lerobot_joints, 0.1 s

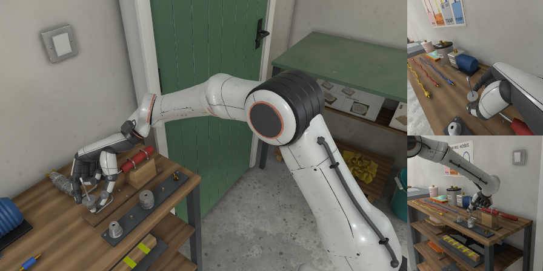R joints 17 35 86 44 69 -71, 726 37 71, -17 63 -76, 97 25 0, 22, tips 21 37 176, 22 97 178, 9 63 97, -14 58 89, -31 56 80. Torso joints 436. Camera 204 350 696, 38 -69 -62, -88 -47 -2
{"j1.pos": 16.7, "j2.pos": 34.9, "j3.pos": 85.8, "j4.pos": 43.5, "j5.pos": 69.0, "j6.pos": -70.5, "grip.pos": 16, "thumb_x.pos": 20.8, "thumb_y.pos": 36.5, "thumb_z.pos": 176.4, "index_x.pos": 21.6, "index_y.pos": 96.8, "index_z.pos": 178.2, "middle_x.pos": 9.4, "middle_y.pos": 62.6, "middle_z.pos": 96.7, "ring_x.pos": -14.1, "ring_y.pos": 57.5, "ring_z.pos": 88.7, "little_x.pos": -30.9, "little_y.pos": 56.1, "little_z.pos": 80.0, "t1.pos": 435.5}

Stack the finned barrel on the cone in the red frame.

{"j1.pos": 16.8, "j2.pos": 34.0, "j3.pos": 86.2, "j4.pos": 43.6, "j5.pos": 68.5, "j6.pos": -69.4, "grip.pos": 21, "thumb_x.pos": 21.6, "thumb_y.pos": 30.8, "thumb_z.pos": 176.5, "index_x.pos": 21.5, "index_y.pos": 102.3, "index_z.pos": 178.2, "middle_x.pos": 9.4, "middle_y.pos": 60.6, "middle_z.pos": 102.7, "ring_x.pos": -14.1, "ring_y.pos": 57.5, "ring_z.pos": 91.7, "little_x.pos": -29.9, "little_y.pos": 56.1, "little_z.pos": 82.0, "t1.pos": 435.6}
